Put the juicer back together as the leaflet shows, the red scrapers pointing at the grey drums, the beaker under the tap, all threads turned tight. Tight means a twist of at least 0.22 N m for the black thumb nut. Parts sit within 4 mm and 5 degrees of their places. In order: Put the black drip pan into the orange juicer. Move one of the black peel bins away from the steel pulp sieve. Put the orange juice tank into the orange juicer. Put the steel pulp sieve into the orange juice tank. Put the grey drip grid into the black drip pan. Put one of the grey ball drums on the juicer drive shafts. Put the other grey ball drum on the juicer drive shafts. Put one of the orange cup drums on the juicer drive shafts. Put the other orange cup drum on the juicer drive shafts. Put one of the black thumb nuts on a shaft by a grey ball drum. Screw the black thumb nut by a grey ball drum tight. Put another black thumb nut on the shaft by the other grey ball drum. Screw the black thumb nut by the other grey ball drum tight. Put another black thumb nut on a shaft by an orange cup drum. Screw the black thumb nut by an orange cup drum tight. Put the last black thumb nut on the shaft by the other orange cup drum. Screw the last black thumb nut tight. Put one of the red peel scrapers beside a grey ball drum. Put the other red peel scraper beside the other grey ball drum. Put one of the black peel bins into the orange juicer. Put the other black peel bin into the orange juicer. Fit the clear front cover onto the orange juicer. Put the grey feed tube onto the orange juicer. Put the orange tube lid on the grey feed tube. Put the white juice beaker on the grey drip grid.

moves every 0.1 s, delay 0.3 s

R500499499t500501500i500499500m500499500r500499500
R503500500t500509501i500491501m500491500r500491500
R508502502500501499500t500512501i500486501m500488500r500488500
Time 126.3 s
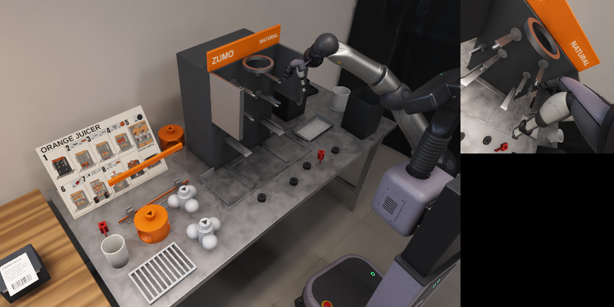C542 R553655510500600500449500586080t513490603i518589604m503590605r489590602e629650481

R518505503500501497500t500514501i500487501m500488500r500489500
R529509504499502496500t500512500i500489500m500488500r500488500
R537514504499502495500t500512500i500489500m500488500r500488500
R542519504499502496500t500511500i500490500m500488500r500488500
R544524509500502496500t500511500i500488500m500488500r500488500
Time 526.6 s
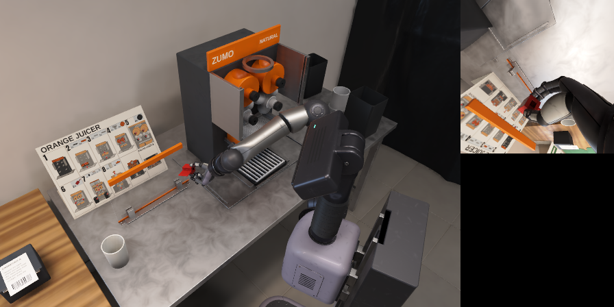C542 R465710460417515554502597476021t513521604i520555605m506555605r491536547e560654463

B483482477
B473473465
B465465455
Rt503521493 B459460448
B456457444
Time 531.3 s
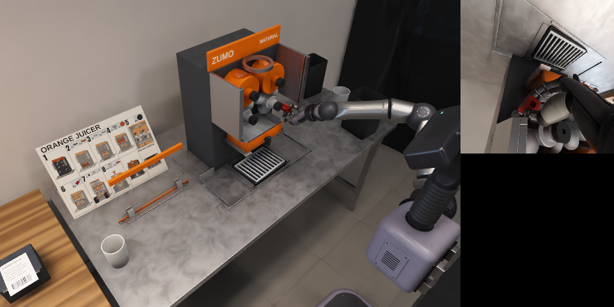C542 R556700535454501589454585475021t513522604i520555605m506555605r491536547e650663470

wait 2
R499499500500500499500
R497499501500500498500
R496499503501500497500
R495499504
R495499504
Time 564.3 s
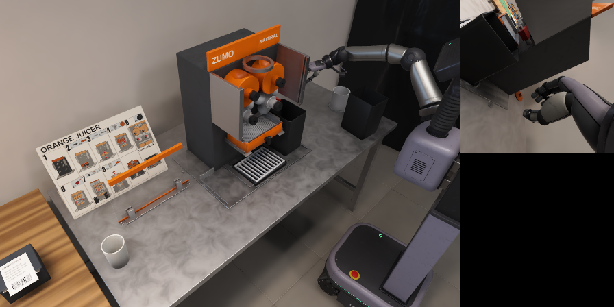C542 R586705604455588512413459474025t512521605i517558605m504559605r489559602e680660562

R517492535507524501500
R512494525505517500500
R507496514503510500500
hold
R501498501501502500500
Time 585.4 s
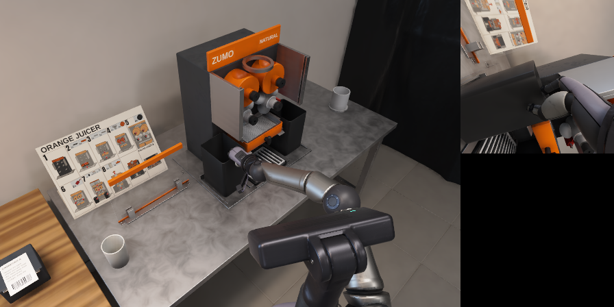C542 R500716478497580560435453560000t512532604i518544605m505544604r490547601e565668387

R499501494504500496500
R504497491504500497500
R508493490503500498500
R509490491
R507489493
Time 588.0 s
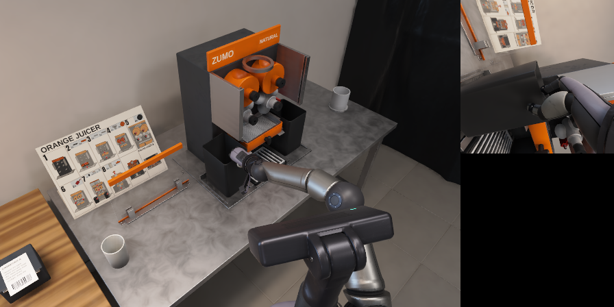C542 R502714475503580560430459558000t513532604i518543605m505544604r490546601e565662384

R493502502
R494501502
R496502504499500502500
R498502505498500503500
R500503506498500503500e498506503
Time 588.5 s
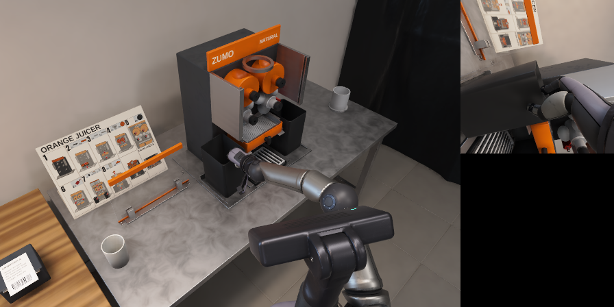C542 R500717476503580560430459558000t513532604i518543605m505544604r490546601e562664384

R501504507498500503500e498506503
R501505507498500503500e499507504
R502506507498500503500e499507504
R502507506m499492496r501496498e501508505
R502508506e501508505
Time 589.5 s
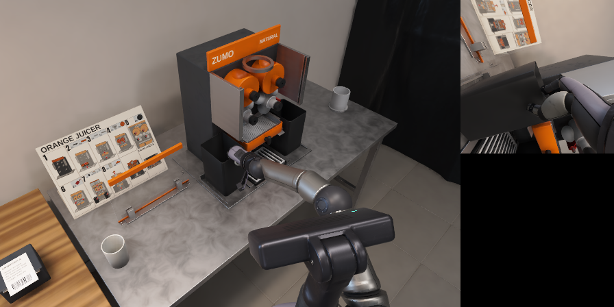C542 R500717479499582557432458559000t513532604i518544605m504544603r491546601e559666385

Re503506504
Re503506504
Re503506504
R500507504e503506504
R499505502500500500500e504504503
R499504499501500498500e506502503
R498502495503500496500e508500502
R501499492504500496500e512497501
R505495490e516495500
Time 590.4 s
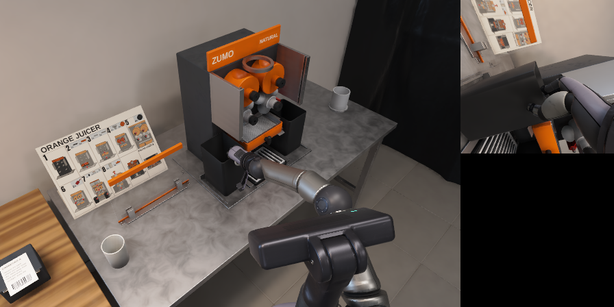C542 R500717478499582557432458560000t512533604i518544605m503544604r490547601e559666385

R507492490502499499500e516492498
R507490492e513492497
R505490494e509493497
R502493495501500500500e505496499
Re503499500
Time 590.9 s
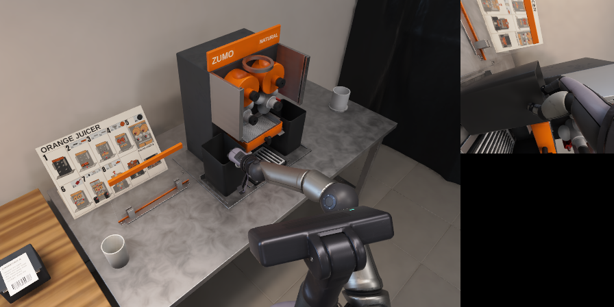C542 R501716476503580559430459558000t513533604i518544605m503545604r490547601e563664384

hold
R500497499
hold
hold
R500496499500501501500
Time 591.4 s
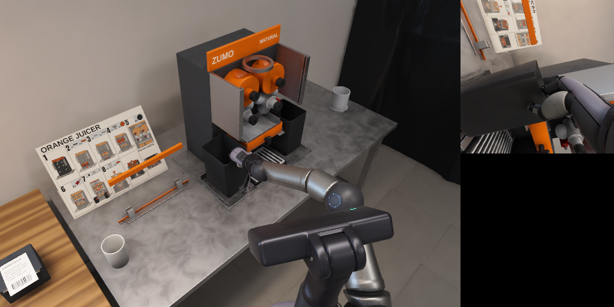C542 R502715474503580560429459558000t513533604i518544605m503545604r490547601e565662383

R499495499
R499493498499502501500t503518492m500492495
R499493498
hold
Rm502493496
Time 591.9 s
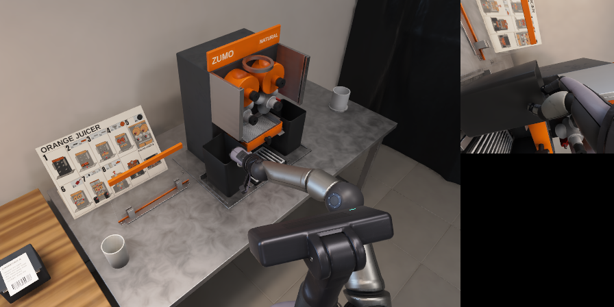C542 R502714474503580559430459559000t513533604i518544605m503545604r490547601e565661383

hold
hold
Rm501492495
hold
R499499499
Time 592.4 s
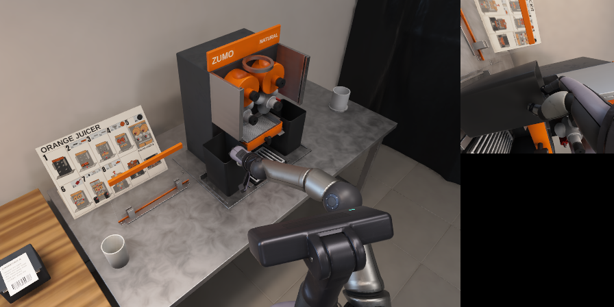C542 R502713474503581558431460560000t513533604i518544605m503544604r490547601e563660382

R498500500m499491494
R497502501
R495505503
R493506503t503519492m502494497
R492505503
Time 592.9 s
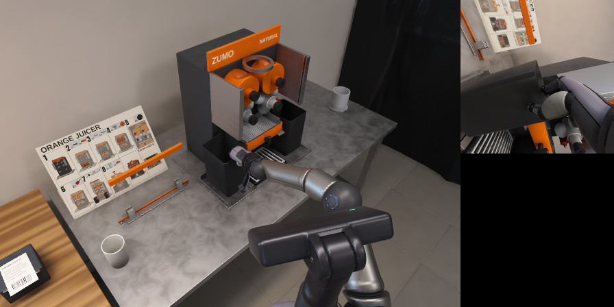C542 R502713474503581558431460560000t513533604i518544605m504544604r490547601e563660382

R492502503
R494500503500501501500m502492496
R496499503500501502500
R498499504499500503500
R500500505498500503500m500491494
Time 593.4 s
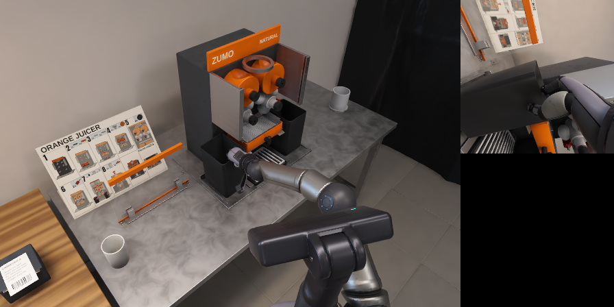C542 R500716476503581558431460560000t513533604i518544605m502545604r490547601e560663383

R501500506498500503500e497504502
R501500505498500503500e497504502
R502501505499500503500m502493496e499505503
R502501504e499504503
R501503503e500504503
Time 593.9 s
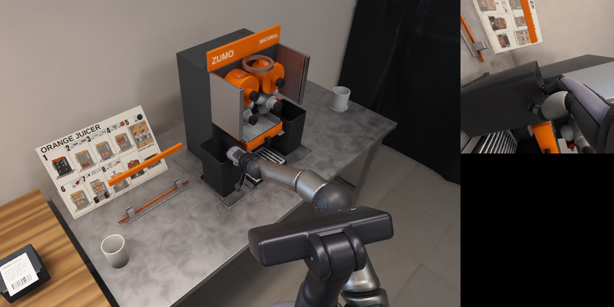C542 R499716478501583556432459561000t513533604i518544605m502544604r490547601e558664384

R501503503500500501500t503518492m501491495e502504503
Re501504503
Re501504503
Re501504503
Re501504503
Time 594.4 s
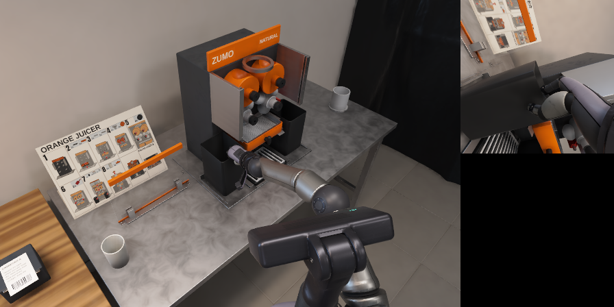C542 R499716479499583556433458562000t512533604i518544605m503544604r490547601e557665384

Re501504503
Re501503503
Re502503503
Re502503503
Re503504503
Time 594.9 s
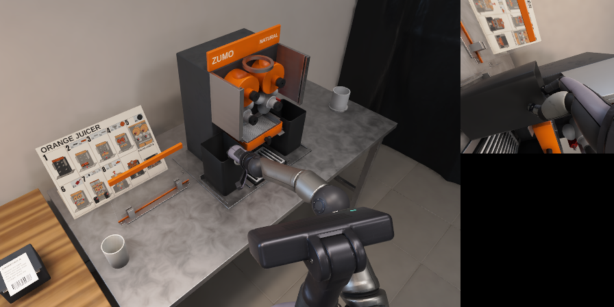C542 R500716479499583555433458562000t512533603i518544605m503544604r490547601e557665384

Re502504503
Re501504503
Re501504503
Re501504503
Re502504503
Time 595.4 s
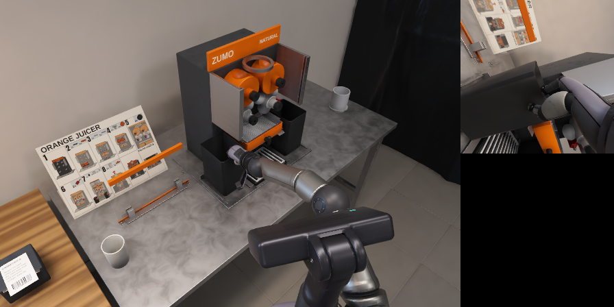C542 R500716479499583555433458562000t512533603i518544605m503544604r490547601e557665384

Re502504504
Re502503503
Re501503503
Re501504503
Re501504504
Re501504504
Re501504504
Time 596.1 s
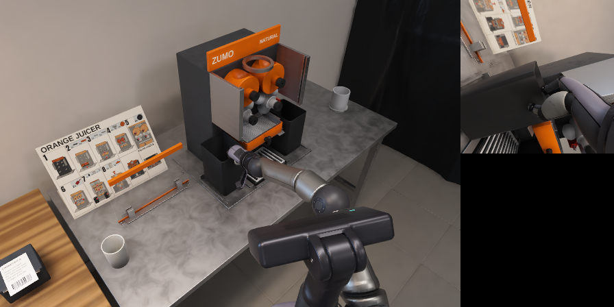C542 R500716479499583555433458562000t512533603i518544605m503544604r490547601e557665384

Re502504503
R499501501e502503502
R499500499501500499500e503501502
R498499495502500497500e505499501
R499496492504500496500
R502492489504500497500
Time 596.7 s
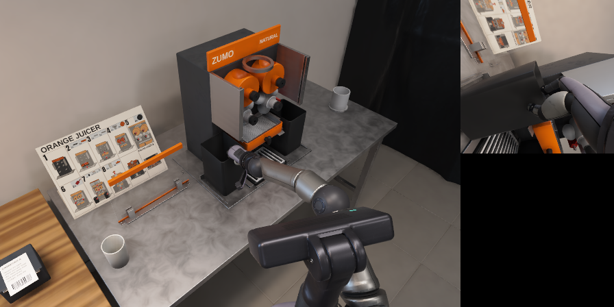C542 R499716479499583555433458562000t512533603i518544605m503544604r490547601e557665384

R507488489
R508487490
R506488492
R503492495501500500500
hold
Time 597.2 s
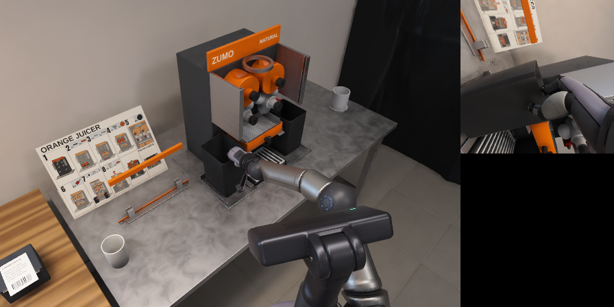C542 R501715476503581558432459561000t512533603i518544605m503544604r490547601e561663383

hold
hold
Rm501490494r500497499
hold
R499499499
R499500500
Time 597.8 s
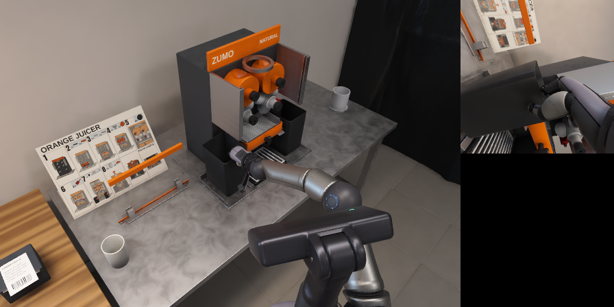C542 R502713474503581558431459560000t512533603i518544605m503544604r490547601e563660382

R497502501
R495504503500500500500
R493505503
R492504502
R492502502
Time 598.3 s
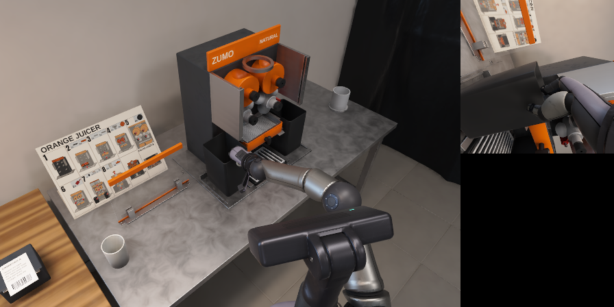C542 R502714475503581558431459560000t512532604i518544605m501544604r490546601e563661382

R494500502500500501500
R496499503500500502500
R499499504499500503500
R501500505498500503500
R501500506498500503500
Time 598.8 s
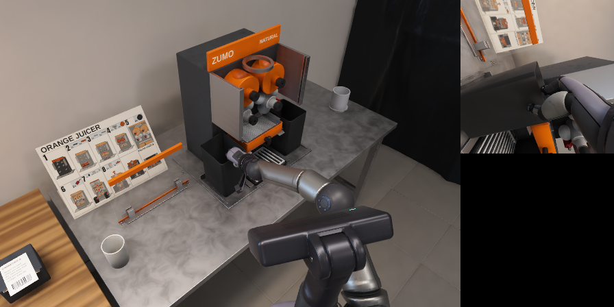C542 R499716476503582558431460561000t512532604i518544605m501544604r490546601e559663383

R501500505498500503500t502518492m503490493
R501500505499500503500
R502501505
R501503504
R501503503500500501500
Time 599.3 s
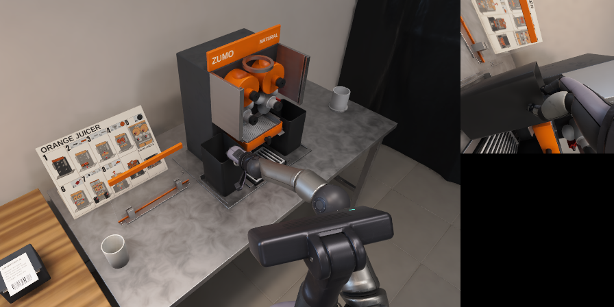C542 R499716478501583555433459562000t512532603i518544605m501544603r490546601e557664383

hold
hold
R499501501500500500500
R499499499501500499500
R498498495502500497500
R498496492504500496500
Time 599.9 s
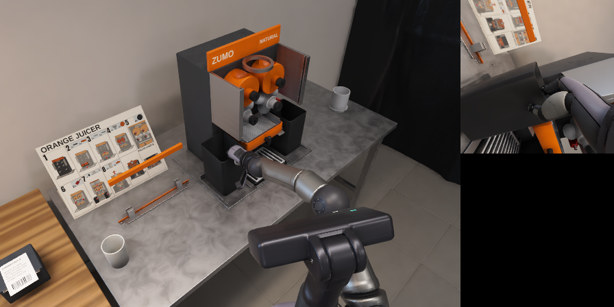C542 R499717478499584555433459562000t512532603i518543605m502544603r490546601e557665384

R502492490504500497500
R507488489504500498500
R508487490
R506488492
R503492495
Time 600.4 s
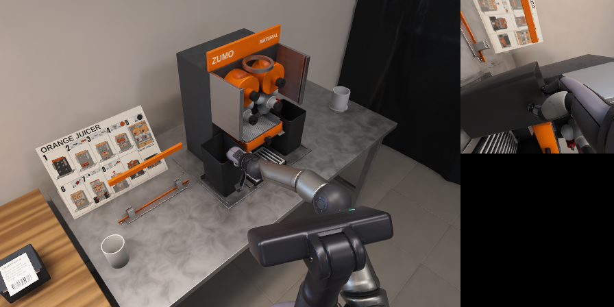C542 R499716477502583556432460561000t512532603i518543605m502544603r490546601e559663383

hold
hold
hold
R499498499500499501500
R499497499499498501500
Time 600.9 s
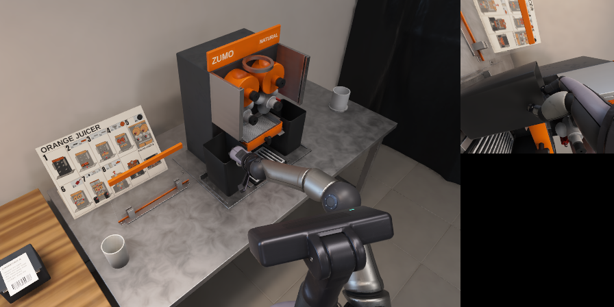C542 R502713474503581558431460561000t512532603i518543605m502544603r490546601e562660382

hold
R499497499499498501500
hold
hold
hold
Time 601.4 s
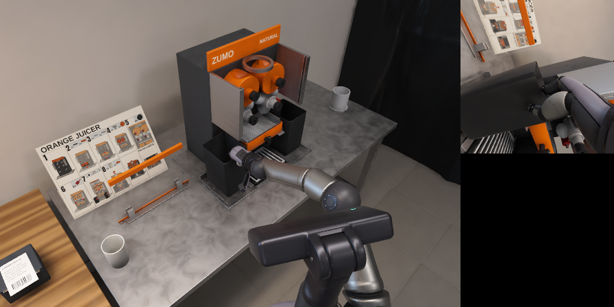C542 R502713474502582557431460560000t512532603i518543605m502544603r490546601e562660381

hold
R499499500
R498501501
R496504502
R495505504501501501500
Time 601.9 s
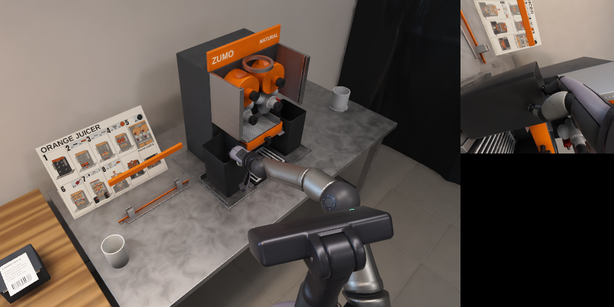C542 R502713474501583556430460560000t512532603i518543605m502544603r490546601e561659381

R493504504
R492502503
R493501502
R495500503500500501500
R498500504499500502500
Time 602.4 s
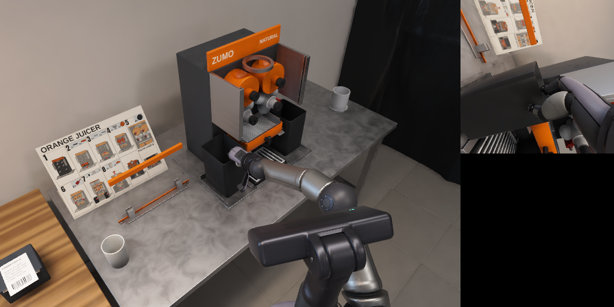C542 R500715475501583556431460560000t512532603i518543605m502544603r490546601e560662383

R499499505498500503500e491503500
R500499505498500503500i499492497m503490495r500498499e493503500
R501499505499500503500e494503501
R502499505499500503500e498504503
R501500505499500503500t502518493m500493496e501506504
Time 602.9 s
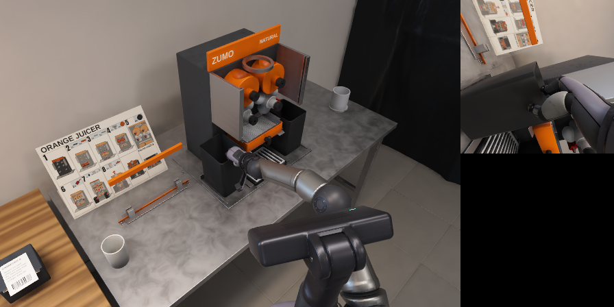C542 R499716477500583555432460561000t512532603i518543605m502544603r490546601e557663383

R501500504e503506505
R501500503e502505504
Rm501492495e501503502
hold
hold
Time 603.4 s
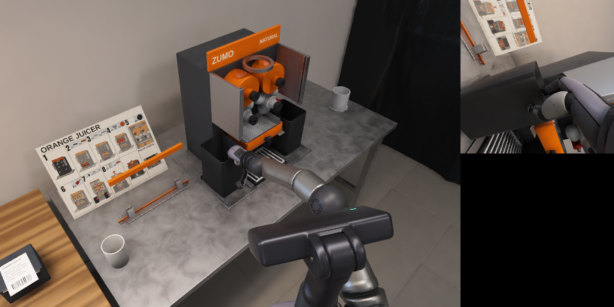C542 R499717479497585553433459562000t512532604i517543605m503544604r489546601e556665383

hold
R499499500500500500500t502514495i500494498m500494497r500498499
Rt501505498i500498499m500498499r500499500
Rt500499500i500501500m500501500r500501500
Rt500498500i500502500m500502500r500502500
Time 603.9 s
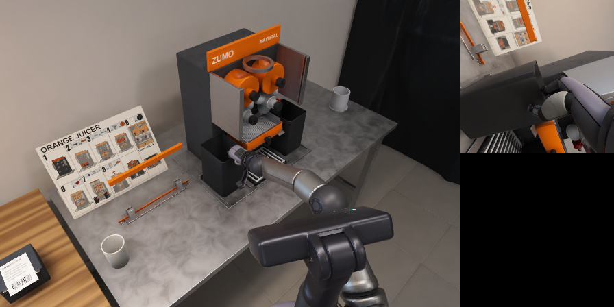C542 R500718479497585553433459562000t512532604i517543605m504544604r489546601e556665384

Rt500497500i500503500m500503500r500503500
Rt500496500i500504500m500504500r500504500
Rt501489500i500512500m500510500r500509500
Rt501492501m500509501
Rt501495501r500505501
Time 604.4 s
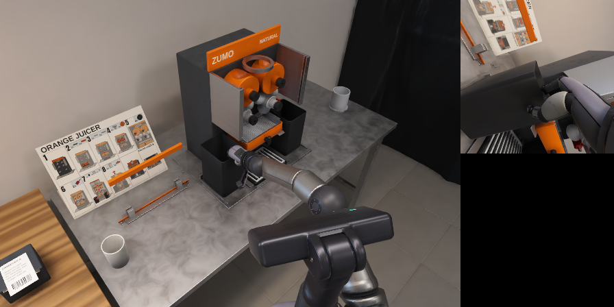C542 R499718479497585553433459562005t512529604i517546605m504547604r489549601e556665384

Rm500503501
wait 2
R499498498
R496496495
R492492490
R485486482
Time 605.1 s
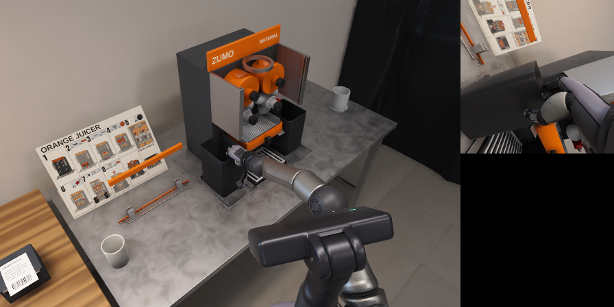C542 R499718479496585553433459562024t513521605i517557605m504557605r489558602e556665384

R481481475e502484490
R485478474r500501500e506481489
R493480475
R505486478
R512492480500501500500t500497500i501504500m500504500r500504500
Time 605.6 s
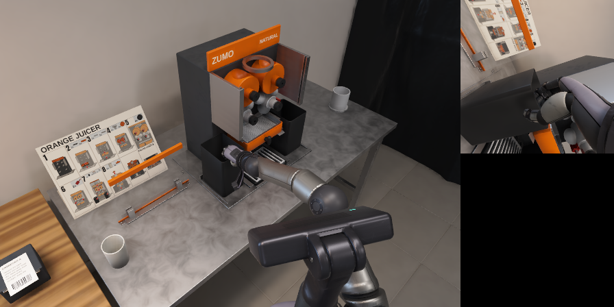C542 R495713474497585553433459562024t513521605i517558605m504557605r489558602e555662381

R513496482501506503500t500495500i501505500m500505500r500505500
R510498485502513506500i500504500
R503497486502520510500
R496496487500525512500
R489493486496526512500
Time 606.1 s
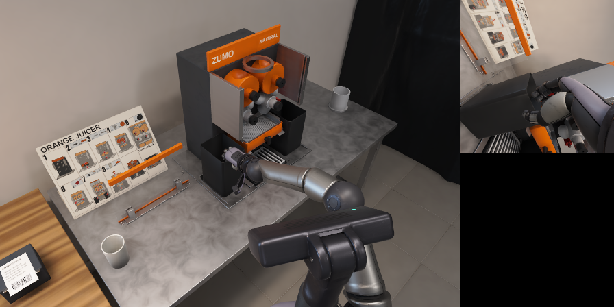C542 R497709466497585553436458564031t513518605i518561605m504561605r489562602e562655378

R485490484491524511500e480499494
R486486484486520509500
R490483483482515507500
R496479482478510504500
R503475482475506503500
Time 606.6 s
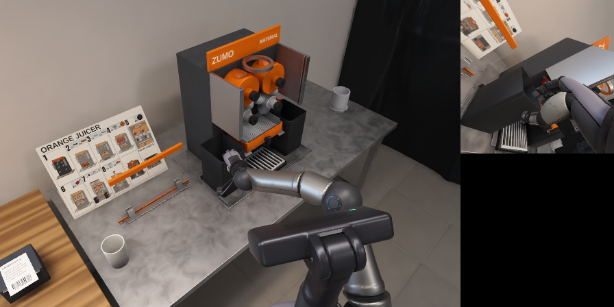C542 R495707460501587550467453582033t512516605i517562605m504562605r489563602e560654377

R511473482473502502500
R518473483472499501500
R519477485477497500500
R516483489482497500500
R510489493
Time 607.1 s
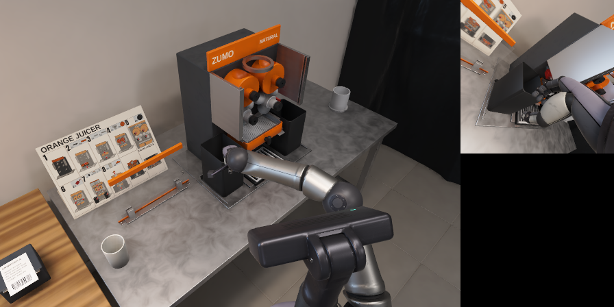C542 R495698453501598520481480596034t512516605i517562605m504562605r489563602e561655377

R505495496495499500500
R501498498498499500500
hold
hold
hold
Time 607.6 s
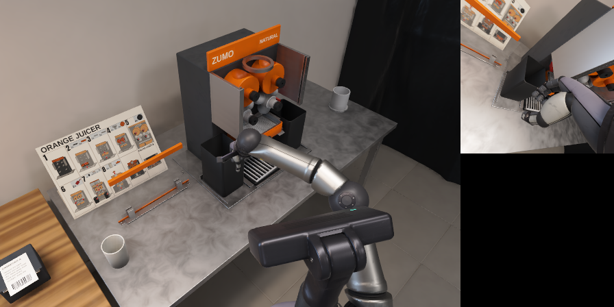C542 R500693449500600500478500598034t512516605i517562605m504562605r489563602e565656379

B503500503
B511500514
B522500528
B532500543
B542500555
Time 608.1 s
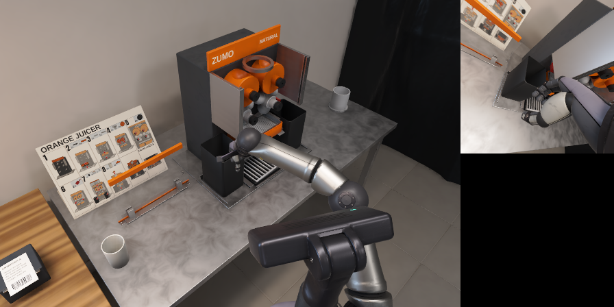C542 R499692449500600500477500597034t512516605i517562605m504562605r489563602e565656380

B549500564
B554501570
B555501573
B555502572
B551501567
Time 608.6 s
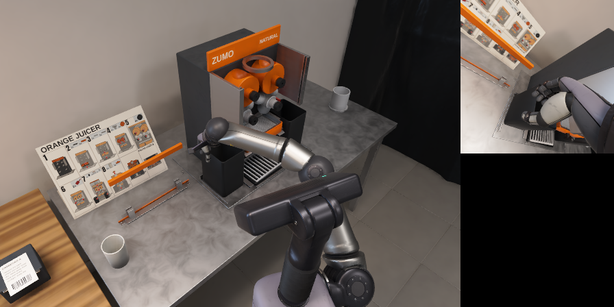C542 R470693461500600500459500591034t512516605i517562605m504562605r489563602e550656402

B546501560
B538500550
B528500537
B516500522
B506500509
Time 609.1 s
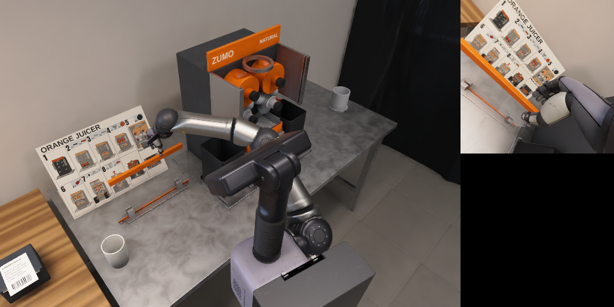C542 R429693468500600500438500578034t512516605i517562605m504562605r489563602e521656431

hold
hold
hold
hold
hold
